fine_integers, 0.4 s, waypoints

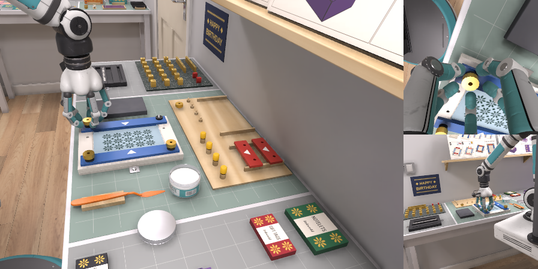R 399 64 42, 0 0 -100, 69 -73 0, 37, tips 0 -26 146, 25 -8 146, 16 21 146, -16 22 146, -25 -8 146. Base. Camera 230 -668 462, 51 66 -55, 81 -58 6
39870,6395,4200,29192,11602,-25,3749,0,-2609,14612,2468,-829,14631,1610,2136,14646,-1607,2218,14594,-2539,-806,14626,0,0,0

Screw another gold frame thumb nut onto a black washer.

39884,6370,4193,21887,22506,-23,3744,0,-2545,14587,2516,-828,14627,1626,2102,14592,-1561,2158,14590,-2612,-842,14624,-6,-2,0
